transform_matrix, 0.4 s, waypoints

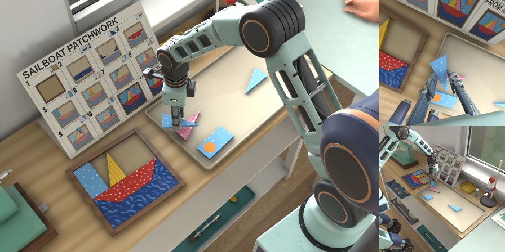R 545 58 74, 0 0 -100, 71 -71 0, 33. Base. Camera -101 482 1177, 45 -33 -83, -59 -80 -1
matrix: 0.705 0.709 -0.002 0.545 0.709 -0.705 -0.004 0.058 -0.004 0.001 -1.000 0.074; gripper: 0.033
base: 0.000 0.000 0.000

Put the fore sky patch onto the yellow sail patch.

matrix: 0.947 0.321 -0.002 0.553 0.321 -0.947 -0.001 0.174 -0.002 0.000 -1.000 0.072; gripper: 0.030
